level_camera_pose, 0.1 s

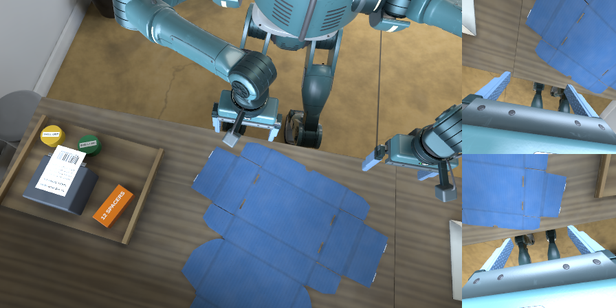R 45 644 302, 0 100 0, -99 0 17, 110. L 368 646 214, 0 100 0, -99 0 17, 110. Base. Camera 828, 2 93 36, 100 -2 0
R511661326500600500401500517110 L592661303500600500401500517110 B500500500

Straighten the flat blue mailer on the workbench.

B512514491
